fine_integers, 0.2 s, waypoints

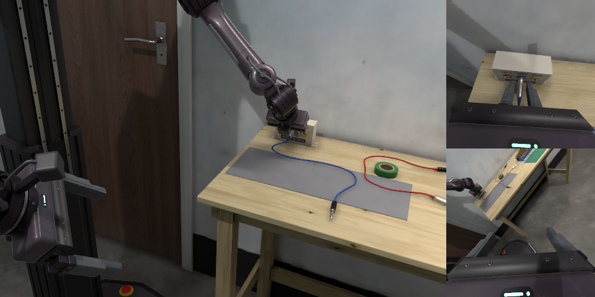R 399 -235 1008, 19 77 -62, 77 -50 -39, 110. L 293 570 832, -14 69 -72, 98 20 0, 24. Base. Camera 800 -535 1379, -50 73 -46, 82 58 3
39875,-23500,100771,-21384,-9189,-6818,11000,29319,57019,83216,-15653,-19080,-6363,2372,0,0,0

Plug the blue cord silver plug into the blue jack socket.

39875,-23560,100753,-21377,-9191,-6831,11000,29318,56933,83263,-15634,-19082,-6363,3804,6,-4,2
